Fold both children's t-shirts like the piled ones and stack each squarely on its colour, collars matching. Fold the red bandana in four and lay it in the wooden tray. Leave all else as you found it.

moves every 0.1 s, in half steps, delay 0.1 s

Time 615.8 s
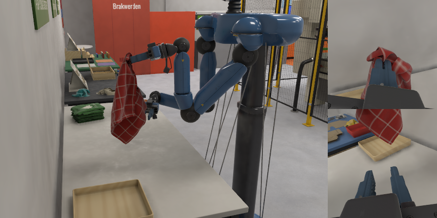C518 R470647648477520405403496523029e563644699 L461558592404526492498525597002e529622597

R471488453468512510500
R472488451467512509500
R473488453467512509500
R476488454468512510500
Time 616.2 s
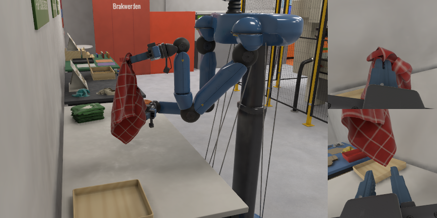C518 R464644637468494406405497532029e563644700 L461558592404526492498525597002e529622597

R478486455468510510500
R481486456468510510500
R482486460468510510500
R487484460468506512500
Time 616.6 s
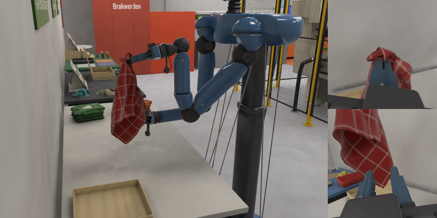C518 R459642627462469413409499541029e557644699 L461558592404526492498525597002e529622597

R489480461470506516500
R489476461470506516500
R491476461470504516500
R494476462470504516500
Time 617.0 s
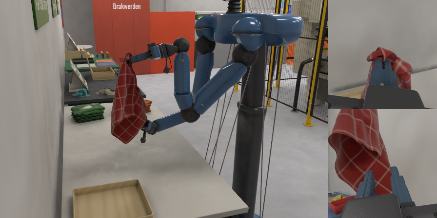C518 R456638619462445425411500545029e547643694 L461558592404526492498525597002e529622597

R495476465472506515500
R496482474478504511500
R498488484488502507500
R500494494494502502500
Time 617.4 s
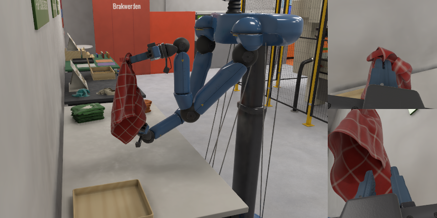C518 R455633611467428439412500548029e535640685 L461558592404526492498525597002e529622597

R502496499498500501500
hold
hold
hold
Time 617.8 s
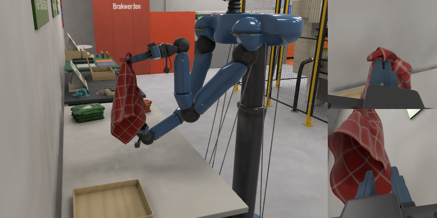C518 R455632610467426442413500549029e534640684 L461558592404526492498525597002e529622597

hold
R499500498
R501500497
hold
hold
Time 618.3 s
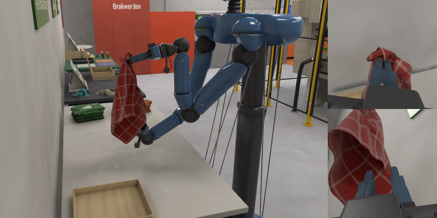C518 R455633610467426441413500549029e533639684 L461558592404526492498525597002e529622597

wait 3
R499496498
R498490494
R496484491
R495478487
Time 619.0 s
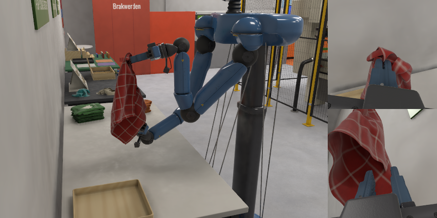C518 R455631609467426441413500549029e534639683 L461558592404526492498525597002e529622597

R492476486
R492476484
R492474484
R490474485
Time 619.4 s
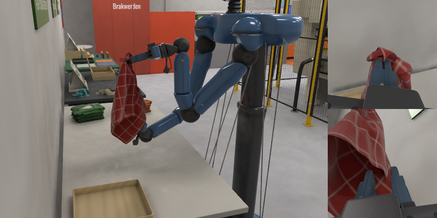C518 R453626606467426441413500549029e533639682 L461558592404526492498525597002e529622597

R488478485
R488480485
R492484490
R495490493
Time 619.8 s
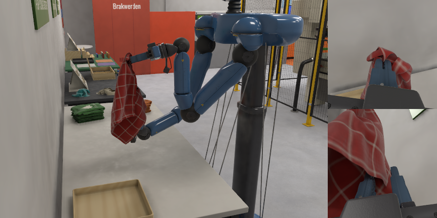C518 R450621603467426441413500549029e531638681 L461558592404526492498525597002e529622597

hold
R500498500
hold
hold
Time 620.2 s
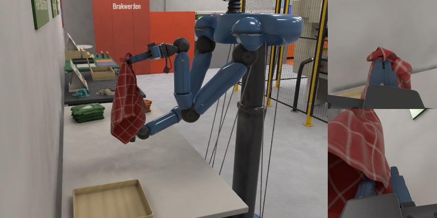C518 R450621602467426441413500549029e531638680 L461558592404526492498525597002e529622597

hold
hold
hold
hold
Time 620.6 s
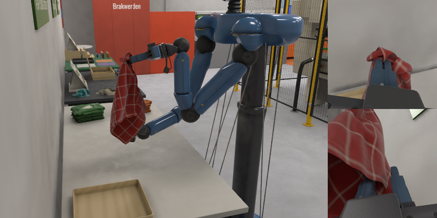C518 R450621602467426441413500549029e531638680 L461558592404526492498525597002e529622597

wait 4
R500500500500500500491
hold
hold
hold
R500498500500500500494
hold
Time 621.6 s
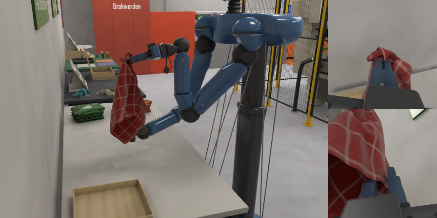C518 R450621602467426441413500549020e531638680 L461558592404526492498525597002e529622597

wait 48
R502500499500500500493
R502500499500500500493
R500500500500500500493
hold
R501498502
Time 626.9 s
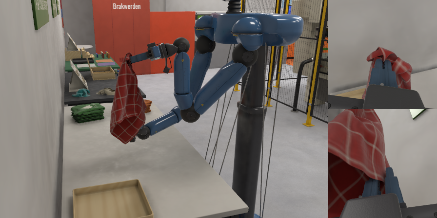C518 R450621602467426441413500549008e531638680 L461558592404526492498525597002e529622597

hold
hold
hold
hold
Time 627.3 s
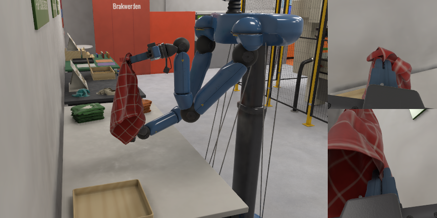C518 R450621602467426441413500549006e531638680 L461558592404526492498525597002e529622597

hold
hold
hold
hold
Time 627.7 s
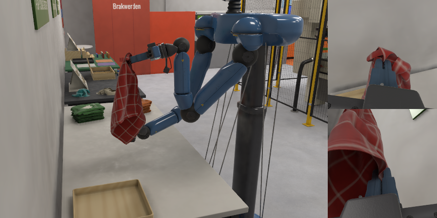C518 R450621602467426441413500549006e531638680 L461558592404526492498525597002e529622597

hold
hold
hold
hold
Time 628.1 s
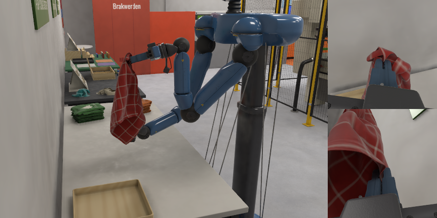C518 R450621602467426441413500549006e531638680 L461558592404526492498525597002e529622597

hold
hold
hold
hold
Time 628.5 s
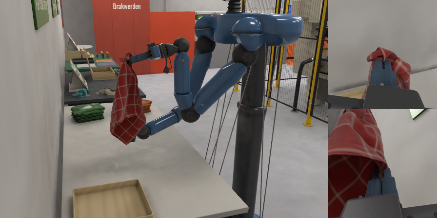C518 R450621602467426441413500549006e531638680 L461558592404526492498525597002e529622597

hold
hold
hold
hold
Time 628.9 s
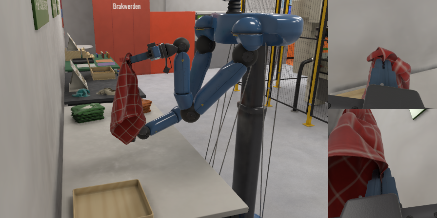C518 R450621602467426441413500549006e531638680 L461558592404526492498525597002e529622597

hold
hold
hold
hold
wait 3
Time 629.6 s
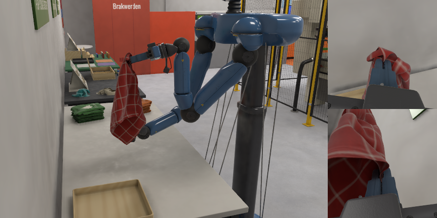C518 R450621602467426441413500549006e531638680 L461558592404526492498525597002e529622597

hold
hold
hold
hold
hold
